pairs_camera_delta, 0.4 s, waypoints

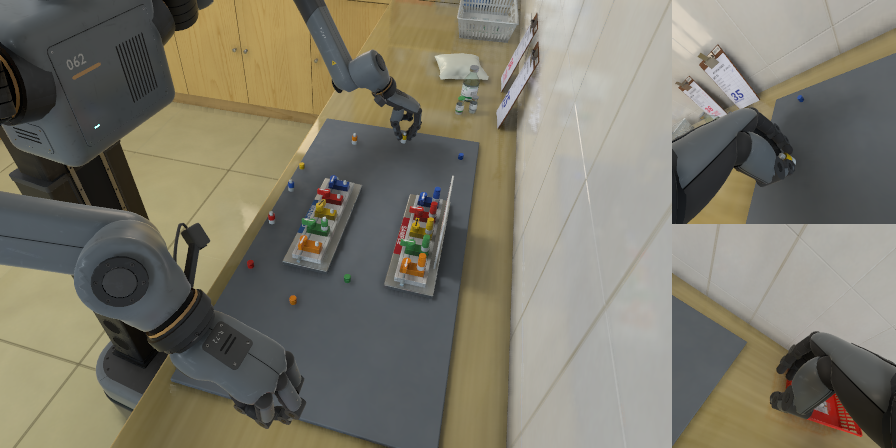R -82 194 527, 1 72 69, 93 25 -28, 28, tips 17 24 123, 25 68 125, 6 69 124, -13 40 67. L 186 -245 1267, 0 72 69, -97 16 -17, 7, tips 17 -36 123, 25 -60 125, 6 -60 125, -13 -41 64. Base. Camera 755, 0 -72 -69

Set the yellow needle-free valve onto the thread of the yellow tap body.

R: position x=+0 y=+0 z=+0 grip=+1 thumb thumb_x=+0 thumb_y=+0 thumb_z=+0 index index_x=+0 index_y=+0 index_z=+0 middle middle_x=+0 middle_y=+0 middle_z=+0 ring ring_x=+0 ring_y=+0 ring_z=+0 | L: position x=-47 y=+30 z=-73 rotation rx=+0.0 ry=+0.0 rz=+0.1 grip=-7 thumb thumb_x=+1 thumb_y=-9 thumb_z=-2 index index_x=+0 index_y=+4 index_z=-1 middle middle_x=+0 middle_y=+5 middle_z=-2 ring ring_x=+0 ring_y=+0 ring_z=-5 | base forward=+0 left=+0 turn_left=+0.0
